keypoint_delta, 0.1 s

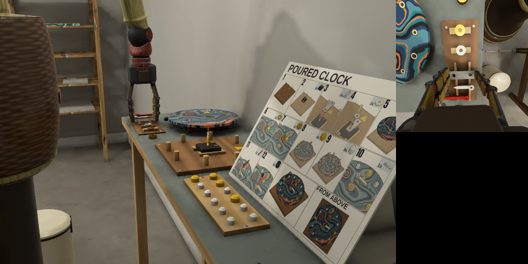R -193 338 1420, 0 100 0, -95 0 -31, 67. Base. Camera 369, 0 27 96, 100 1 0

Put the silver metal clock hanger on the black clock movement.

R501492499492500499507500503 B500500500
